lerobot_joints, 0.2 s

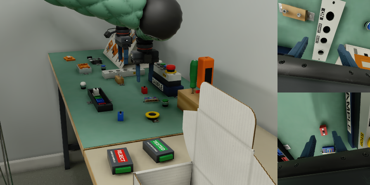R joints 66 50 -87 105 -110 79 -9, 724 -243 67, 0 0 -100, 92 -40 0, 44. L joints 86 23 -111 88 86 -67 46, 813 18 85, 0 1 -100, 35 94 1, 80. Torso joints 845. Base. Camera -188 -1269 498, 61 71 -34, 76 -65 0
{"right_j1.pos": 65.9, "right_j2.pos": 49.6, "right_j3.pos": -87.4, "right_j4.pos": 104.9, "right_j5.pos": -109.9, "right_j6.pos": 78.7, "right_j7.pos": -9.3, "right_grip.pos": 40, "left_j1.pos": 85.9, "left_j2.pos": 23.2, "left_j3.pos": -110.8, "left_j4.pos": 87.8, "left_j5.pos": 86.0, "left_j6.pos": -67.5, "left_j7.pos": 45.5, "left_grip.pos": 73, "t1.pos": 845.2, "forward.pos": 0.0, "left.pos": 0.0, "turn_left.pos": 0.0}

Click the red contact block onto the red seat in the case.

{"right_j1.pos": 64.9, "right_j2.pos": 49.1, "right_j3.pos": -87.8, "right_j4.pos": 103.9, "right_j5.pos": -110.8, "right_j6.pos": 77.7, "right_j7.pos": -9.5, "right_grip.pos": 40, "left_j1.pos": 85.9, "left_j2.pos": 23.2, "left_j3.pos": -110.8, "left_j4.pos": 87.8, "left_j5.pos": 86.0, "left_j6.pos": -67.5, "left_j7.pos": 45.5, "left_grip.pos": 73, "t1.pos": 845.1, "forward.pos": 0.0, "left.pos": 0.0, "turn_left.pos": 0.0}
